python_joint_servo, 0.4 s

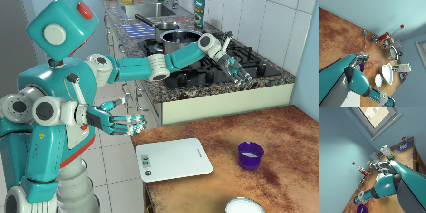R joints 54 32 -10 144 33 -86 129, 358 -90 329, 56 83 7, 83 -54 -13, 63, tips 10 -8 81, 14 69 82, 3 70 83, -8 70 80, -19 69 68. L joints 67 60 -20 69 98 -66 86, 463 296 274, 48 -87 2, -70 -37 61, 63, tips 10 18 75, 14 -80 75, 3 -81 76, -8 -81 74, -19 -79 60. Torso joints 297. Camera 636 -474 616, -43 74 -51, 87 49 -1
right.servo_j([0.943, 0.557, -0.166, 2.519, 0.579, -1.494, 2.249])
right.gripper.move(0.063)
right.move_thumb(0.010, -0.008, 0.081)
right.move_index(0.014, 0.069, 0.082)
right.move_middle(0.003, 0.070, 0.083)
right.move_ring(-0.008, 0.070, 0.080)
right.move_little(-0.019, 0.069, 0.068)
left.servo_j([1.174, 1.051, -0.357, 1.213, 1.716, -1.144, 1.498])
left.gripper.move(0.063)
left.move_thumb(0.010, 0.018, 0.075)
left.move_index(0.014, -0.080, 0.075)
left.move_middle(0.003, -0.081, 0.076)
left.move_ring(-0.008, -0.081, 0.074)
left.move_little(-0.019, -0.079, 0.060)
torso.move(0.297)

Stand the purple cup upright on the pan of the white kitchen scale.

right.servo_j([0.944, 0.556, -0.167, 2.520, 0.579, -1.495, 2.249])
left.servo_j([1.477, 0.842, -0.621, 0.959, 1.396, -1.297, 1.518])
left.move_index(0.014, -0.080, 0.076)
